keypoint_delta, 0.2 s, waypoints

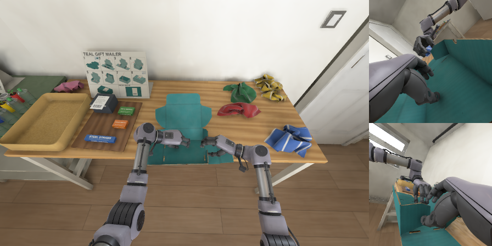R 106 640 337, -74 66 12, -56 -71 43, 46, tips 15 16 125, 23 77 125, 5 76 125, -11 40 66, -27 38 59. L -13 679 377, 41 89 17, -91 41 4, 44, tips 16 -18 124, 23 -77 125, 5 -76 125, -11 -40 66, -27 -38 60. Base. Head 0 52. Camera 1529, 0 79 62, 100 0 0

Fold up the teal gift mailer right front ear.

R471511487494495508502501504t499502499i500500499r500500501l500500500 L498511496490505496514493496t504514500i500500500m500500500r500499500l500500500 B500500500 E502502
